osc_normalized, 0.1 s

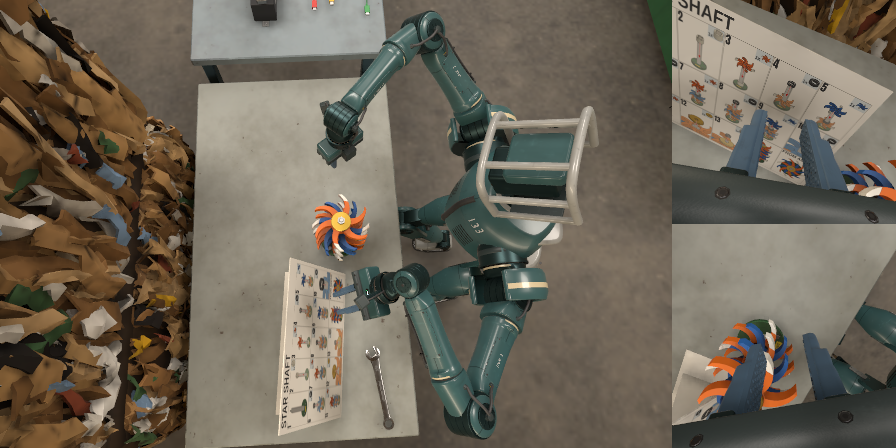R 442 -154 298, -1 0 -100, -82 -58 0, 34. L 462 225 317, 70 13 -71, 18 -98 0, 31. Base. Camera 488 301 1332, -2 -26 -97, -100 6 1

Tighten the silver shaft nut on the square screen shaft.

done
